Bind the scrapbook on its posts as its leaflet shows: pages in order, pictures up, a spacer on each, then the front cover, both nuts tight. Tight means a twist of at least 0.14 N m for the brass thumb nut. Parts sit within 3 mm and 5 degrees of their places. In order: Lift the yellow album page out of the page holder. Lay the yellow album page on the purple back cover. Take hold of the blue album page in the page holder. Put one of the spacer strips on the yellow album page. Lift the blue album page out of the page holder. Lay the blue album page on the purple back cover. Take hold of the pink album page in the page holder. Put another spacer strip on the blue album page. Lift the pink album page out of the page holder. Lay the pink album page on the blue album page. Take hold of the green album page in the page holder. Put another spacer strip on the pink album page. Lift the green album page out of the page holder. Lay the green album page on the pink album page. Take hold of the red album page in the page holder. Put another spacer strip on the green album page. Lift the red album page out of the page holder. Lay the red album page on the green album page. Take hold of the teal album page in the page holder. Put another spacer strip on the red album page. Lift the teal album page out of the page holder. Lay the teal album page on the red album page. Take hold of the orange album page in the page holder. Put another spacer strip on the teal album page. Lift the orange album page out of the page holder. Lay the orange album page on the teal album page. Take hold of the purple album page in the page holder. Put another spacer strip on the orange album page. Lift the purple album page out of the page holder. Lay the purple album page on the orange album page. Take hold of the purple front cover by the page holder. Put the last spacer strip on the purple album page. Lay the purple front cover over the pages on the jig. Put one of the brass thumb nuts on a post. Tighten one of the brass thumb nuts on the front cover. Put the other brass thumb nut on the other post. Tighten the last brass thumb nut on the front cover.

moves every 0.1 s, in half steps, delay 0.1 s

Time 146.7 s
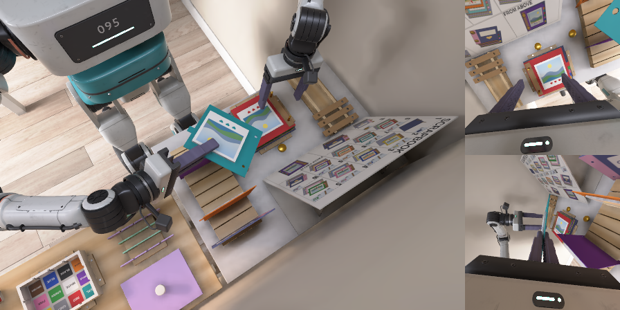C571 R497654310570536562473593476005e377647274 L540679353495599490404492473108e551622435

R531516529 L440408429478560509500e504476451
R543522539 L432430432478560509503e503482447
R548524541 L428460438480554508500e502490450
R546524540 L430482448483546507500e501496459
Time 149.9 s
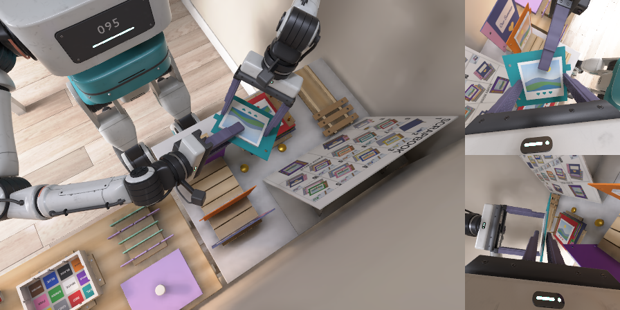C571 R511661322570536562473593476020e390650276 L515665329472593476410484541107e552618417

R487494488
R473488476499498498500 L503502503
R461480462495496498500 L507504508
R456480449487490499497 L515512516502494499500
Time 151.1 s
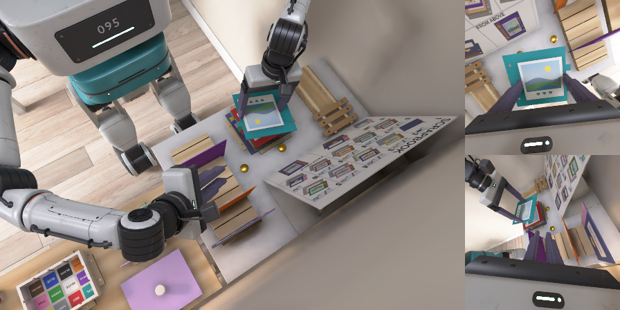C571 R501660292541575552520549415017e402631277 L528685348495600491405493469107e552622426

R511522440438454490500 L512552525513466495500
R510528453450466494500e514472509 L508542514507480497500
R506532467466476496500e506490504 L501528504
R503530480481486497500e496506500 L500514500
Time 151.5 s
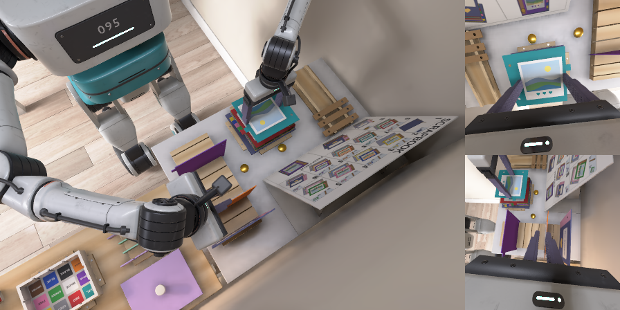C571 R503665280533589530549511414017e410623280 L531696353500600500415500447107e552624424

R502526493 L500506500
R501516497 L500502500
R500506500
hold
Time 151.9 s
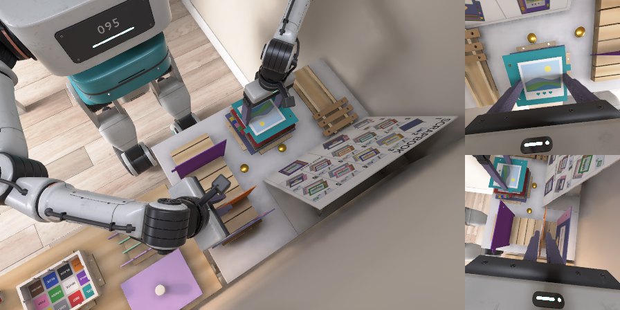C571 R503669279533591527553506415017e410625280 L531697352500600500415500447107e552624424

R500500500
hold
R500504500
R500512500 L500502500
R500528500 L501508502502498499500
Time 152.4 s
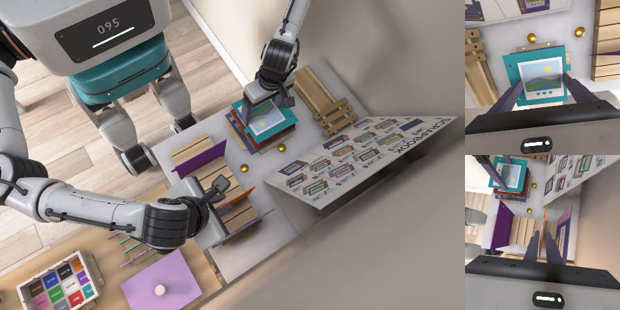C571 R503671279533591527553506415017e410626280 L531697352500600500415500447107e552624424

R499546503 L501514502
R497554503 L500520500
R497552503 L500528500
R499544503 L500530500
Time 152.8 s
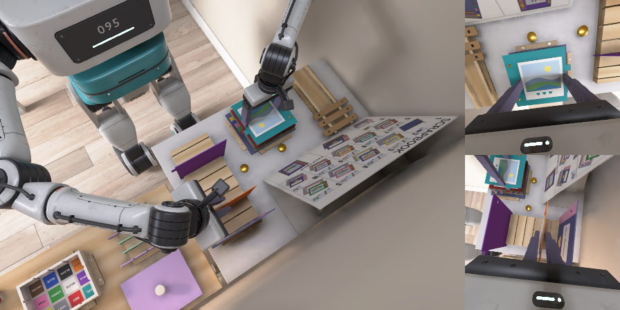C571 R503680279533591527553506415017e409630279 L531701353500600501415501447107e552625424

R499530503 L500520500
R498514501 L500508500498500501510
L500502500498500501509
hold
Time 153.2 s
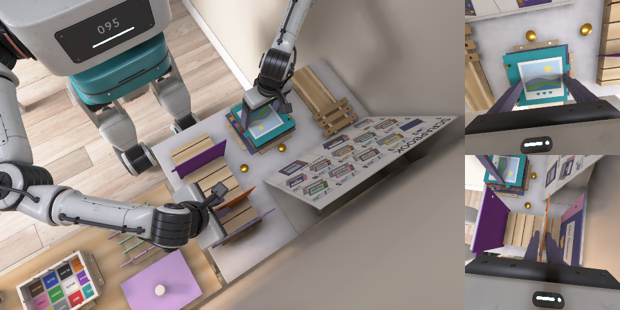C571 R502685280533591527553506415017e408634279 L531705353500600500415500447111e552627424

R502500499 L500500500
R502500499500500500483
R500500500
hold
hold
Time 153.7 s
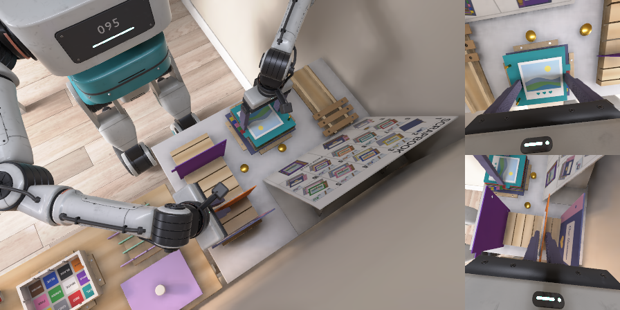C571 R503685279533591527553506415017e408634279 L531705353500600500415500447116e552627424

hold
hold
hold
hold
R499500503495500498500 L500490500
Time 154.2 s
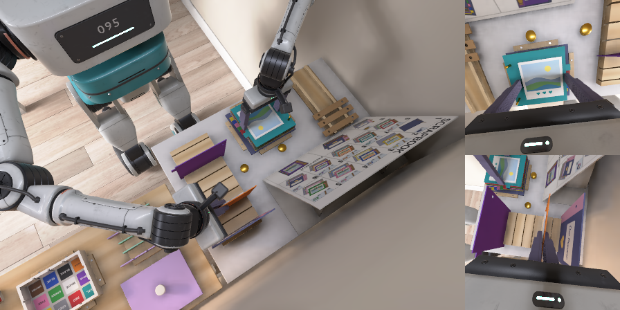C571 R502685280533590527553507415005e408634279 L531705353500600500415500447116e552627424

R498500505491500495500 L503476501500498500494
R496500506491500495500 L516466502498486501500
R497500503494500496500 L535464508497474503478
R499492503 L559468513494456507500
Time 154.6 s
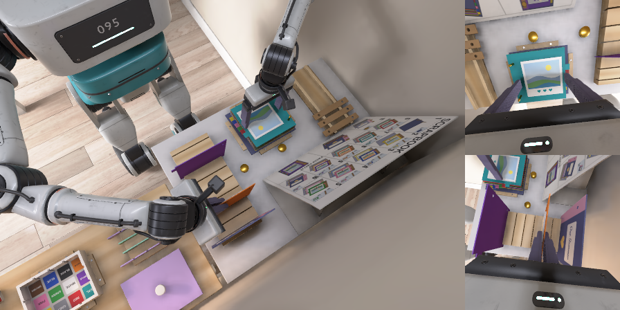C571 R502685281535591523553502415005e405634278 L532700353500600499418499443110e552626426

R500480500e499484498 L579478516490438508482
R502462499e497472499 L598490519488426507500
R500448500 L608496522488420507482
R500432500 L612500522485418506500
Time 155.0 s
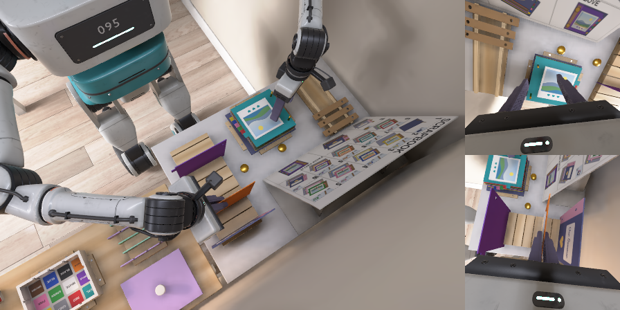C571 R502681281536591523553501415005e404631277 L549695356496600492450491414076e550626437

R500424500 L612502522484418502482
R500422500 L612502522484418498500
R501422502 L609502521486420497489
R500422500 L594512521488432496500
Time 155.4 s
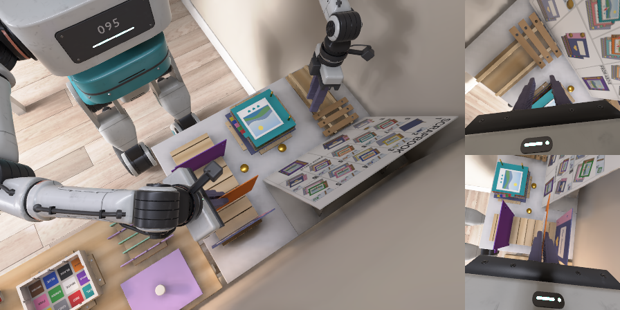C571 R502665281536591522553500415005e406624278 L573695361503598479510479403039e547627446

R500424500 L576524517490448495500
R501430502 L547534511494466496500
R502442499e510460513 L526538505497482497500
R502458499 L511532500e502498499
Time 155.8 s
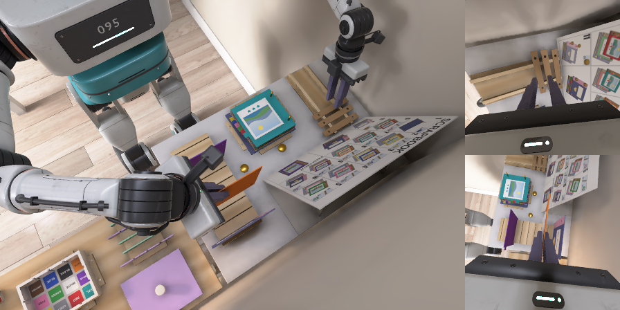C571 R502649281536591522553500415005e409615280 L590700365514596475547472416028e547628448

R500474500 L502520499499500498497
R498488501 L499508498
L498504501500500500500
hold
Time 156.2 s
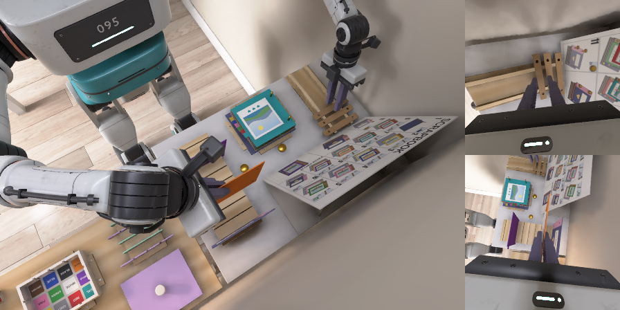C571 R502642281536591522553500415005e410610282 L591705365515596475549471418025e547628448

hold
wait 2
L500508500
L500516500500498500500
L499522498
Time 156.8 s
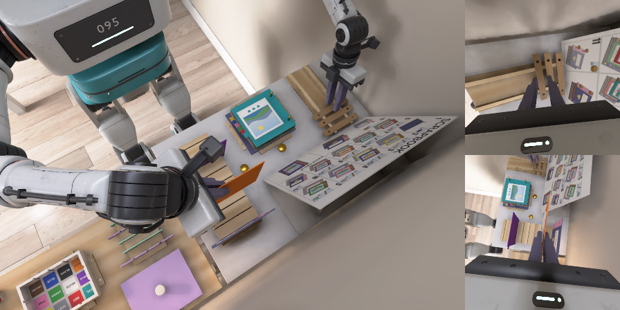C571 R502642281536591522553500415005e410610282 L591706365515596475549471418025e547628448

L497524499500498500500
L498520501
L499512503
L498504507
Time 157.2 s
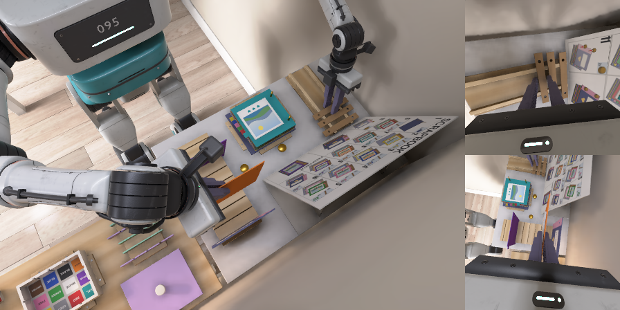C571 R502642281536591522553500415005e410610282 L591711365515596475551471419025e547629447

L495502510503500501500
L497502508514500509500
L497500503528500517500
L499496498533500519500e527492416
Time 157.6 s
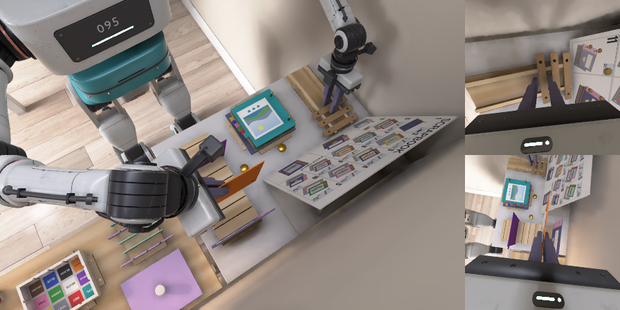C571 R501642281536591522553500415005e410610282 L590711367511598482552479417025e548629446

L499494498531500518500
L500494500520500512500
hold
hold
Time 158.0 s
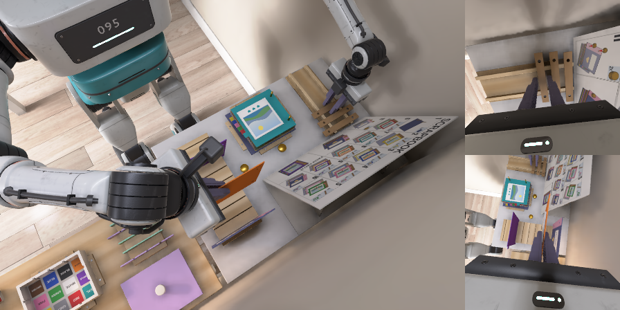C571 R502642281536591522553500415005e410610282 L590710367500600500553500415025e552628430

hold
hold
L502500499500500500484
hold
hold
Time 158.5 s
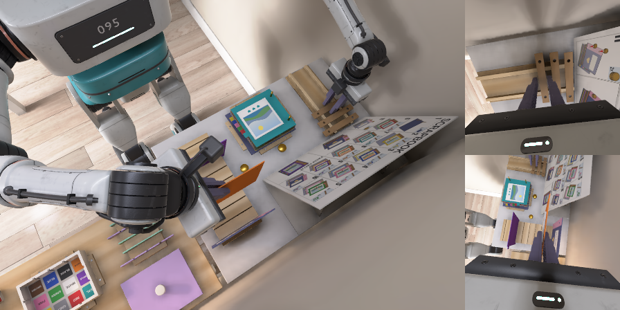C571 R502642281536591522553500415005e410610282 L590710367500600500553500415025e552628430

hold
hold
hold
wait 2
R500500506507506502500 L500490500
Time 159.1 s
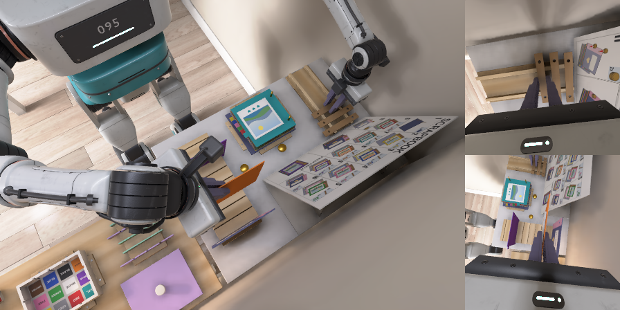C571 R502642281536591522553500415005e410610282 L590710367500600500553500415019e552628429

R497500514516514502500 L498478501
R493498526532524505500 L491464499500508500500
R491496538546532508500 L482454498500518500500
R491498549558540510500 L466454496500534500500
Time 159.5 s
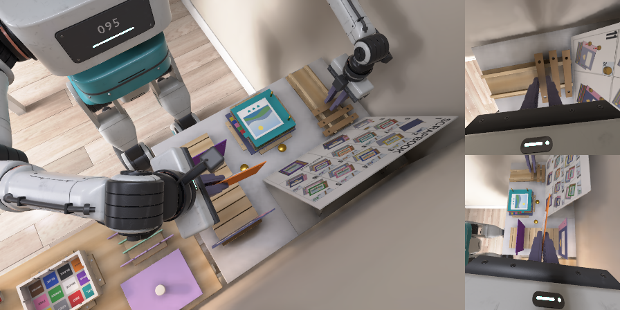C571 R501642285537587533540517410005e409612281 L589704366500600500549500413019e552627431

R490500556564546509500 L451460496500552500500
R489508554566550510500 L435472493501568502500
R490518551569550511500e434570474 L424482493501578502500
R493528552569548511500 L422484492501582502500
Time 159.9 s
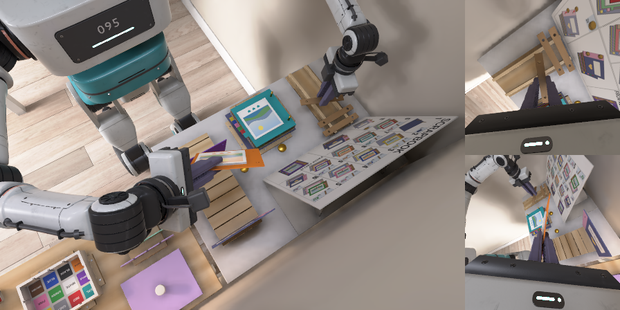C571 R499643297547569555506560420005e401624276 L577697365501600500508500400019e551626435

R492538550567546512500 L422484492501582502500
R493538543562544510500 L420486493501582502500
R494534535552538507500 L422488494501582502500e498492505
R494524524536526505500 L429494496501574502500e499488498
